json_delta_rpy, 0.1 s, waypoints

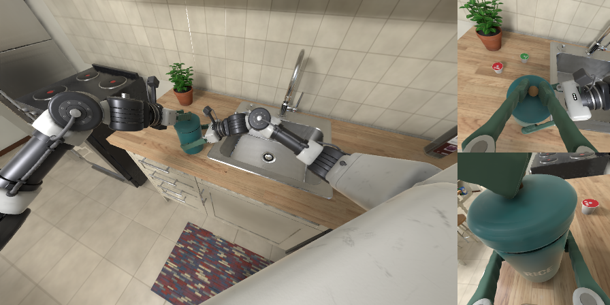R 712 -57 60, 51 72 -47, 81 -58 0, 111. L 709 -59 186, 59 -57 -57, -70 -72 0, 19. Camera 180 -29 555, 59 -24 -77, -38 -92 0

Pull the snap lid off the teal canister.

{"right": {"position": {"x": 0.1, "y": -1.0, "z": 0.4}, "rotation": {"roll": -0.2, "pitch": -0.1, "yaw": 0.0}, "grip": 0.82}, "left": {"position": {"x": 3.2, "y": 17.0, "z": 21.9}, "rotation": {"roll": 0.1, "pitch": 0.0, "yaw": -0.3}, "grip": 0.00}}
